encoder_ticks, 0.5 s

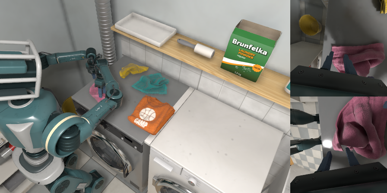R joints 78 -4 -85 56 -93 99 -48, 468 42 924, -25 -9 -97, 92 30 -26, 44. L joints 71 30 -74 74 -107 91 42, 551 184 914, 0 0 -100, 1 -100 0, 32. Torso joints 431. Base. Camera -153 -757 1998, 53 39 -75, 60 -80 1
2931,2005,1077,2687,985,3177,1502,44,2858,2394,1202,2894,830,3082,2526,32,431,0,0,2048

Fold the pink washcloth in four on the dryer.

2924,2009,1072,2692,980,3168,1502,44,2851,2392,1198,2890,825,3073,2523,32,431,0,0,2048
